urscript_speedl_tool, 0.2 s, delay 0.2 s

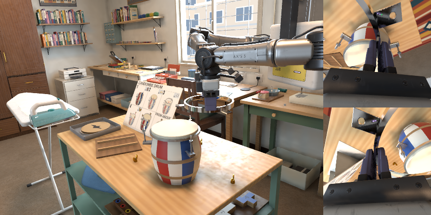R 177 253 1004, 1 100 0, -11 0 -99, 8. L 158 254 821, 2 100 1, -11 1 -99, 8. Base. Camera 536, -2 29 96, 100 7 0

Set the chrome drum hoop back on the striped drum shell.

speedl(in_tool([-0.209, 0.125, 0.022, 0.00, 0.00, 0.00]), a=5) # right
rq_move(255) # right
speedl(in_tool([-0.207, 0.125, 0.026, 0.00, 0.00, 0.00]), a=5) # left
rq_move(255) # left
set_base([0.000, 0.000, 0.00])
